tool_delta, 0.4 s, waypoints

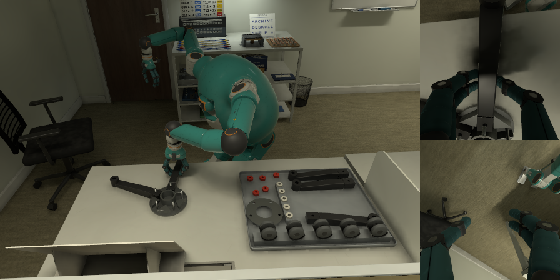R -381 680 1634, -1 100 0, 75 0 -66, 67, tips 0 -43 145, 12 41 147, -12 42 147. L -177 843 980, -5 100 3, 99 5 -10, 26, tips 0 18 145, 12 -25 146, -12 -25 146. Base. Camera 872, -2 56 83, 100 3 0

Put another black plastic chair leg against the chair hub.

R500500500500500500501t500500500i500500500m500500500 L500500500500500500507t500504500i500496500m500496500 B500500500
